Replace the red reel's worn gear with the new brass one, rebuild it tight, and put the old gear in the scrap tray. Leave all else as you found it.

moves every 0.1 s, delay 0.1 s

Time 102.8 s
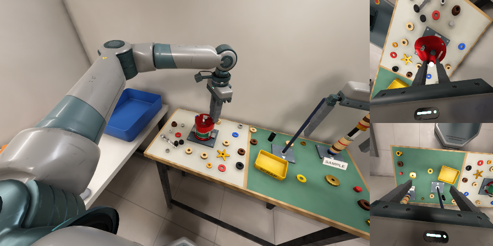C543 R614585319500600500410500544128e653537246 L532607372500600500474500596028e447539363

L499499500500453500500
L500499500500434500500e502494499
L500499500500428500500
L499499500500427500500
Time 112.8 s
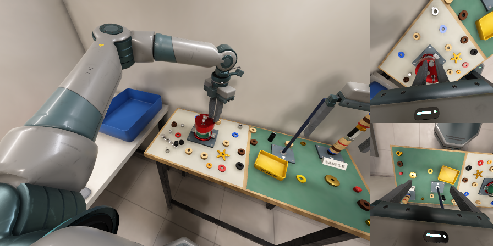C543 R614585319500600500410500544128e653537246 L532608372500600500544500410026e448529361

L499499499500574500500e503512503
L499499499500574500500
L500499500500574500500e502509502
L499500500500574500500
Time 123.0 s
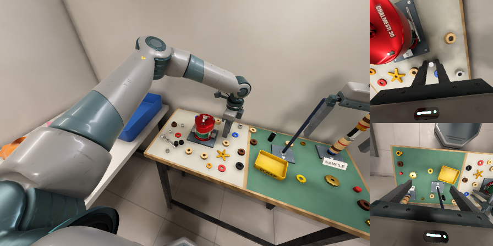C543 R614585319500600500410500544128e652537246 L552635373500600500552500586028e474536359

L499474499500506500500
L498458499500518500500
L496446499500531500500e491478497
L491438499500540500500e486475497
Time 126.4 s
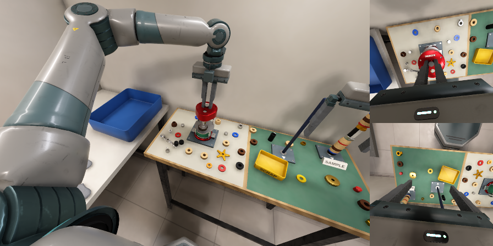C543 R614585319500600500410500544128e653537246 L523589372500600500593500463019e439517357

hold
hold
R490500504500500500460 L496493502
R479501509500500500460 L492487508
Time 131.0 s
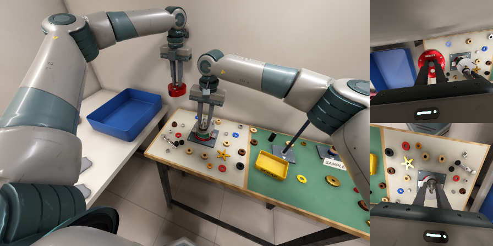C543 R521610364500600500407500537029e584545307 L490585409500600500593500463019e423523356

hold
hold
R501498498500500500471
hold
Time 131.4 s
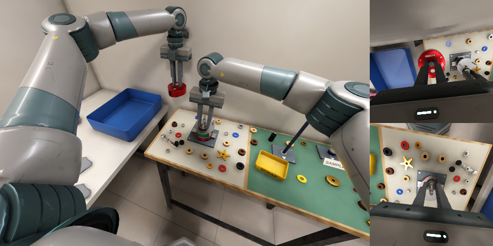C543 R521611364500600500407500537029e584546307 L490585409500600500593500463019e423523356

hold
hold
R501497498
R501489498
R501478498
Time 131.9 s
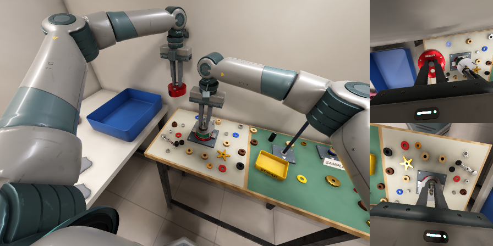C543 R521611364500600500407500537018e584546307 L490585409500600500593500463019e423523356

R501466498
R501460498
R500457498
R500459496
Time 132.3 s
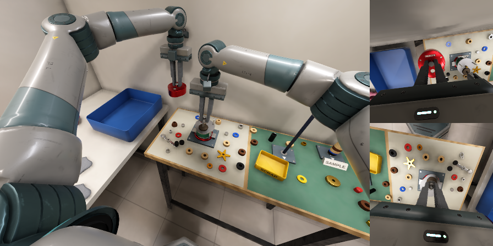C543 R521601364500600500407500537018e584540306 L490585409500600500593500463019e423523355

R498469489
R495484480501499500500
R491505470
R488523462
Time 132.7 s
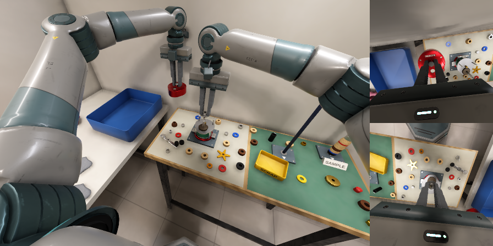C543 R520591360501600501407500537018e584534305 L490585409500600500593500463019e423523356

R486536454
R485542450
R485545449499499501500
R485548450
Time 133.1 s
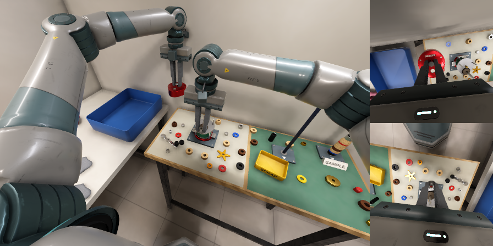C543 R515603346501600501407500537018e589539305 L490585409500600500593500463019e423523356

R488553457
R490557466
R494554479
R497547489
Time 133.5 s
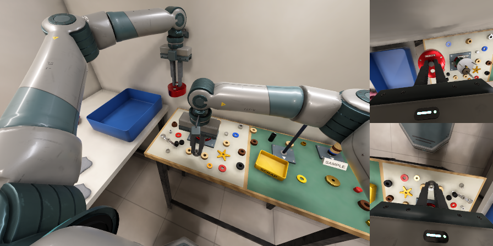C543 R511622332500600500407500536018e592549305 L490585409500600500593500463019e423523356

R500534496
R500523498
R501511499
hold
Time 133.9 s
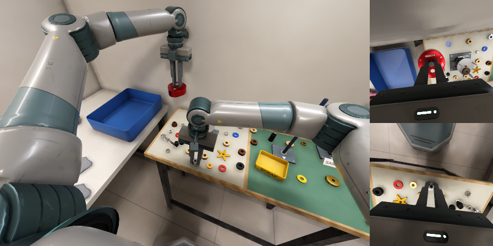C543 R511633331500600500407500536018e591558305 L490585409500600500593500463019e423523356

hold
R500499499
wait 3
R501499499500499500511
hold
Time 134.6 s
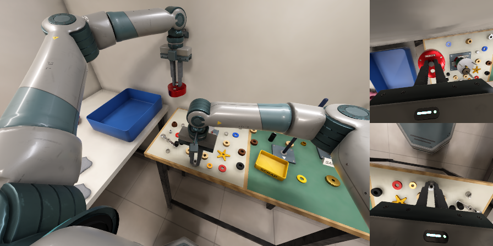C543 R511634331500600500407500536023e591559305 L490585409500600500593500463019e423523356

R501498499
R500489499
R501479501
R504465511500501500500
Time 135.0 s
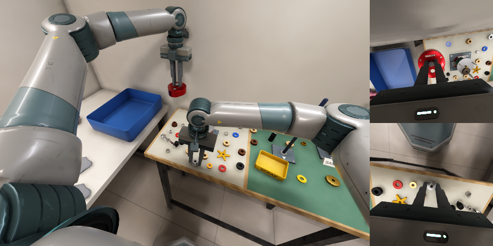C543 R511632331500600500406500535029e591558305 L490585409500600500593500463019e423523356

R508456522500501500525
R512451533
R513449539
R514449542
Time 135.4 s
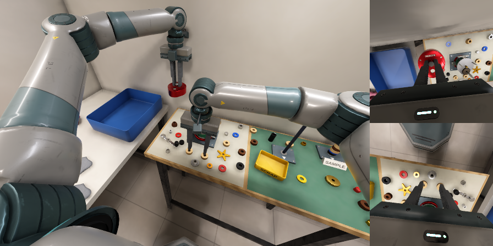C543 R514619339500600500407500536054e591550305 L490585409500600500593500463019e423523356

R514449543501501500500
R514450542
R513453540
R511459534
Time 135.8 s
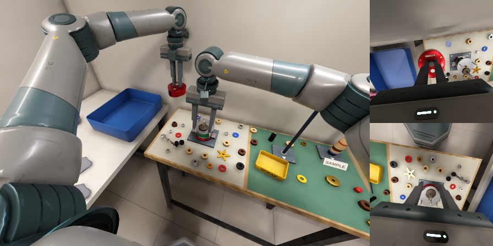C543 R518602354500600500407500536054e589541305 L490585409500600500593500463019e423523356

R509470527
R507488518
R504507511
R503526505
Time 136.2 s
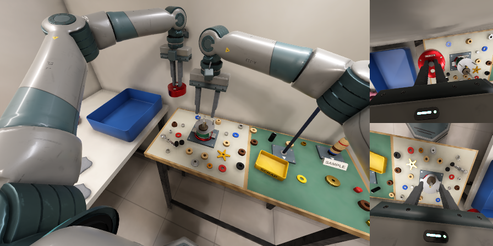C543 R521593363500600500407500536054e584535306 L490585409500600500593500463019e423523356

R502537501500501500500
R501543499
R500542498
R500535498
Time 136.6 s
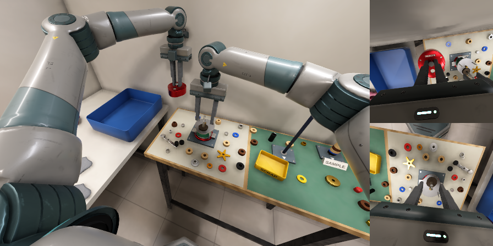C543 R521605364500600500407500537054e584541306 L490585409500600500593500463019e423523356

R500526498
R501514499
hold
hold
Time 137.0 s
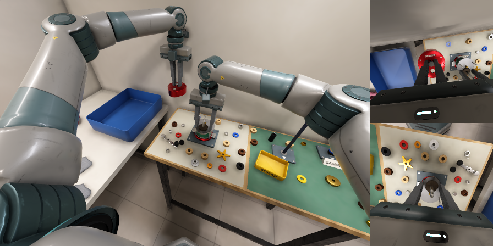C543 R521614364500600500407500537054e585547307 L490585409500600500593500463019e423523356

R500499498
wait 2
R500499499501500500460
R500499499501500500460
R501499499500500500460
R501499498500500500490
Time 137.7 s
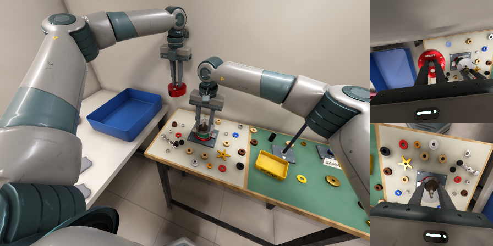C543 R521614364500600500407500537043e585548307 L490585409500600500593500463019e423523356

R501494498500500500490
R501484498500500500490
R501471499
R501461498
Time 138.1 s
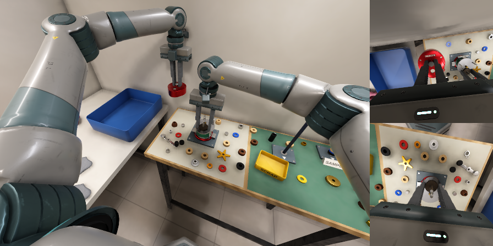C543 R521613364500600500407500537043e585547307 L490585409500600500593500463019e423523355

R501456498
R501455498500501500500
R504455498500512499500
R509457498500531500500
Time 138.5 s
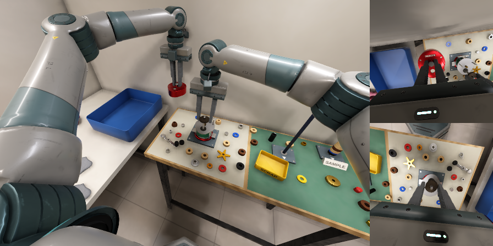C543 R521600364500600500407500537043e584539306 L490585409500600500593500463019e423523356

R518470496500546500500
R528492496500553500500
R538517494500553500500
R546534494500554500500
